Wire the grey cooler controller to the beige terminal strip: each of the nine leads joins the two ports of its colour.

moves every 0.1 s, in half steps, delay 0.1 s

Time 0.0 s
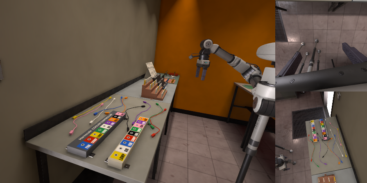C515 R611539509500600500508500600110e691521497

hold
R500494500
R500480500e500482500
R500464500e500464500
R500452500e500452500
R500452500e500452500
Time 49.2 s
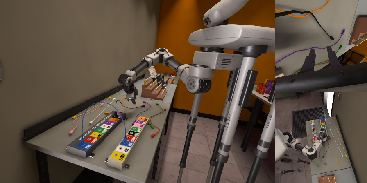C515 R500589502531576557497441581032e542504524

R522504551484484466500e521504513
R522504551484484466500
R522502548481484466500
R522504548479484467500
R522504548479484467500
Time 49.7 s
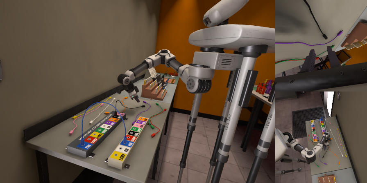C515 R506589515547573551470459586032e547506528

R523506550478484468500
R525508549478486468500
R523514544477486470500e510516510
R522524540477486470500e503520509
R519536529479488476500e496526507
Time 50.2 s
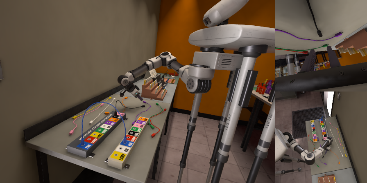C515 R512592527560567544452487587032e551510532

R517542517486492483500e490520501
R510530507492496491500e489508497
R504514501
hold
hold
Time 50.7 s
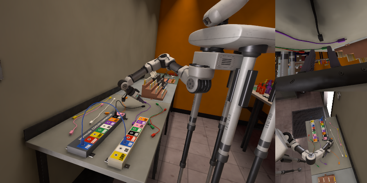C515 R515599530565564540447500585032e550514532

hold
R507514510
R515528519500498500500
R517538517
R511538512501498501500
R508534506
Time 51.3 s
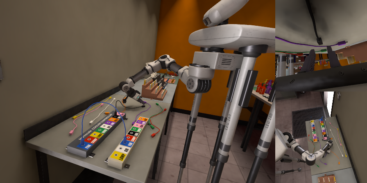C515 R517603533565564541446500584032e551516533

R508528506500498500500
R506516503
R501508501
hold
R500502500500500500468
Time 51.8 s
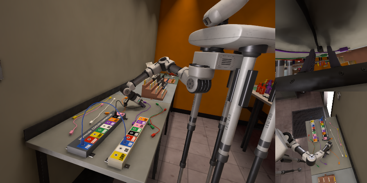C515 R518609534564564542445500584032e551520534

hold
hold
hold
hold
hold
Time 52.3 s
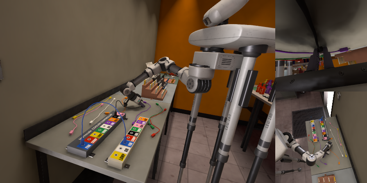C515 R518609534564564542445500584012e551520534

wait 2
R499478499500500500507
R499456493501500501500
R498442474505504511500e516450493
R497446450511506523500
R494458428515508530500
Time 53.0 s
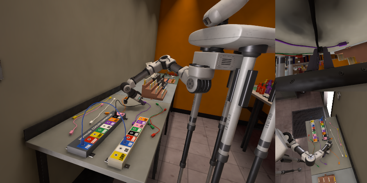C515 R518601531561567543447495584012e554512533

R495472414515510536500
R493482407513510537500
R493486407513512537500e492474489
R492488408511512537500e482478484
R492490408509514538500e479482484
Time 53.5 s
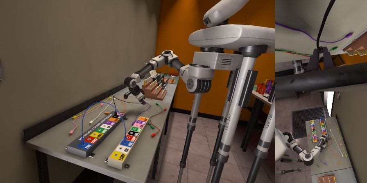C515 R517595511544576547457472586012e554506531

R493488407509514538500e475486483
R493488407508514537500e469494482
R493488407506514538500e466520491
R492488408504516538500e459526489
R490488406502516540500
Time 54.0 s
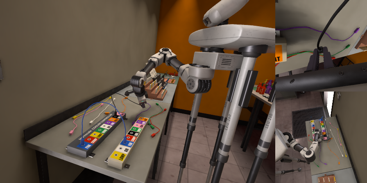C515 R515592487523584549480455587012e547504527

R492486405502516540500
R493486404501514538500
R492486405498514538500
R490486406496516540500
R492486405495516538500e433484428
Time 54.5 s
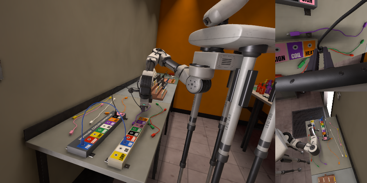C515 R513588463500588548507452587012e532505518

R492484405495516538500
R492484405492516538500
R492484405491516539500
R493484404489514538500
R490486404488514537500e452486396
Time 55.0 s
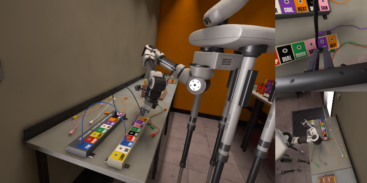C515 R511584440477586545534464587012e516502497

R486490405487514538500e460488395
R476508418485514536500e466498405
R464526434484514535500
R457544469485512531500
R456552501487508527500
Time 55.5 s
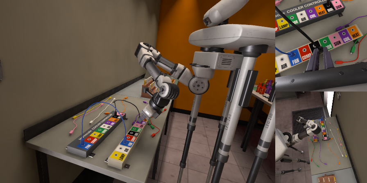C515 R506585418456580540553487584012e506501473

R464548518491504517500
R476536518
R486520511499500501500
R494508506
hold
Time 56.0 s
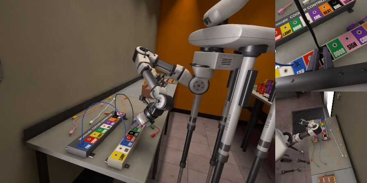C515 R498595420447576537557500582012e503507473

hold
hold
hold
hold
hold
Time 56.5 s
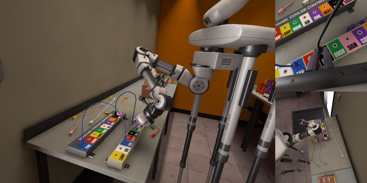C515 R498595420447577537557500582012e503507474

hold
hold
hold
hold
hold
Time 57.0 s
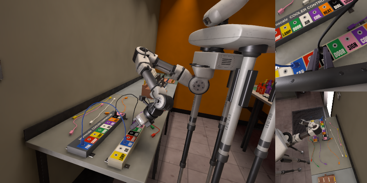C515 R498595420447577537557500582012e503507474

R503504497500500500490
R506508494
R504512496
R501512499
R500510500e499502493
R500512500e499502490
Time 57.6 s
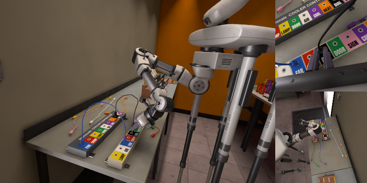C515 R499597419447577537557500582012e503508472

R500514500
R500518500
R499524499497500497500
R499532499
R499538499495500491500
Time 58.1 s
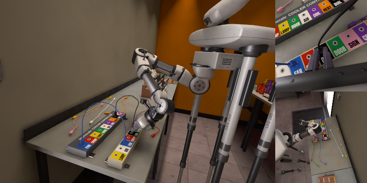C515 R499598419446575538557500582012e502509470

R499546499
hold
R499544499
R499532499493500487500
R497520500495500489500
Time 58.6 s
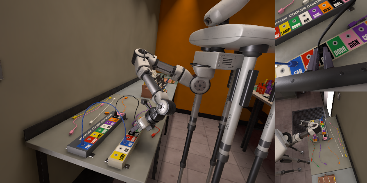C515 R499598419444574538557501582012e501510469

R497514500495500491500
R499510499
hold
R499510499
Re501498499
